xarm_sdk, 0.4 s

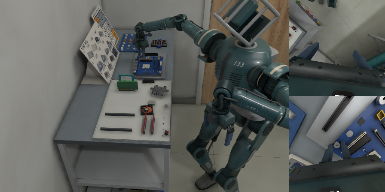R 185 -770 904, 0 0 -100, -33 94 0, 26. L 413 262 1115, 0 0 -100, 0 100 0, 110. Base. Camera 1015 811 1916, -37 -70 -62, -87 50 -4
right.set_servo_cartesian([184.7, -769.8, 903.8, 180.0, -0.3, -160.8])
right.set_gripper_position(202)
left.set_servo_cartesian([413.0, 262.3, 1114.6, 180.0, 0.0, 180.0])
left.set_gripper_position(850)
base.move(0.0, 0.0, 0.0)

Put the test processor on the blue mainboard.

right.set_servo_cartesian([185.9, -766.6, 929.6, 179.9, -0.3, -159.2])
right.set_gripper_position(410)
left.set_servo_cartesian([413.0, 262.4, 1114.6, 180.0, 0.0, 180.0])
base.move(0.1, 0.1, 0.0)
